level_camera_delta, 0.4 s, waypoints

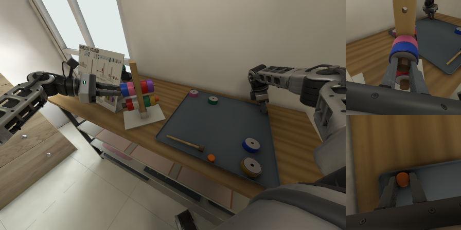R 492 393 488, 46 87 -20, -41 0 -91, 24. L -230 243 423, 84 35 41, 34 24 -91, 22. Base. Head -23 42. Camera 414, 0 67 74, 100 0 0

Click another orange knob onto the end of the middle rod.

R491470500500499503476 L500500500500500500478 B500500500
